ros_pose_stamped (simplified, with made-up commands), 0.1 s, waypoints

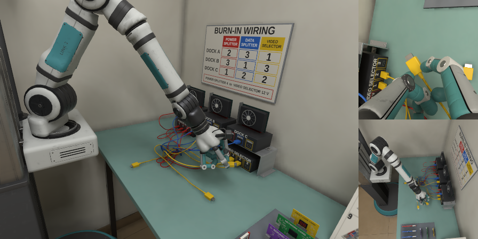R 529 -359 908, 46 -43 -78, -52 59 -62, 39, tips 0 28 99, 15 -2 145, 16 22 108, -16 22 108, -16 -2 145. Base. Camera 16 -758 1305, 56 75 -36, 81 -58 6
pose: {position: {x: 0.5293, y: -0.3591, z: 0.9082}, orientation: {x: -0.343, y: 0.879, z: -0.299, w: 0.144}}
gripper: {position: 0.0389}
thumb: {thumb_x: 0.0000, thumb_y: 0.0283, thumb_z: 0.0995}
index: {index_x: 0.0154, index_y: -0.0019, index_z: 0.1445}
middle: {middle_x: 0.0158, middle_y: 0.0221, middle_z: 0.1082}
ring: {ring_x: -0.0156, ring_y: 0.0218, ring_z: 0.1080}
little: {little_x: -0.0158, little_y: -0.0018, little_z: 0.1445}
base: {forward: 0.0000, left: 0.0000, turn_left: 0.000}

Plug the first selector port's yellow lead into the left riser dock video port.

pose: {position: {x: 0.5499, y: -0.3665, z: 0.8974}, orientation: {x: -0.432, y: 0.848, z: -0.270, w: 0.146}}
gripper: {position: 0.0384}
thumb: {thumb_x: 0.0000, thumb_y: 0.0278, thumb_z: 0.0998}
index: {index_x: -0.0025, index_y: -0.0010, index_z: 0.1337}
middle: {middle_x: 0.0157, middle_y: 0.0221, middle_z: 0.1082}
ring: {ring_x: -0.0160, ring_y: 0.0216, ring_z: 0.1082}
little: {little_x: 0.0019, little_y: -0.0008, little_z: 0.1340}
base: {forward: 0.0000, left: 0.0008, turn_left: 0.000}
